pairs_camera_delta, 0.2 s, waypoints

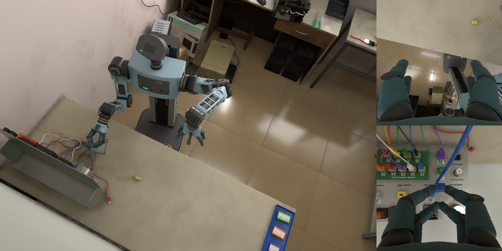R -542 112 1579, -37 93 -2, 92 37 -11, 12, tips 19 -12 130, 19 16 130, -19 5 129, -19 -5 130. L 11 61 1402, -8 45 89, -97 -24 4, 112, tips 19 66 131, 19 -66 131, -19 -66 131, -19 66 131. Base. Camera 1730, 8 -46 -89

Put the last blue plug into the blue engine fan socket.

R: position x=+2 y=+0 z=+0 rotation rx=+0.0 ry=-0.4 rz=-0.2 grip=-12 thumb thumb_x=+0 thumb_y=+15 thumb_z=-7 index index_x=+0 index_y=-29 index_z=-16 middle middle_x=+0 middle_y=-24 middle_z=-16 ring ring_x=+0 ring_y=+25 ring_z=-16 | L: position x=+2 y=+0 z=+0 rotation rx=-0.1 ry=-0.2 rz=+0.1 | base forward=+0 left=-9 turn_left=-2.5
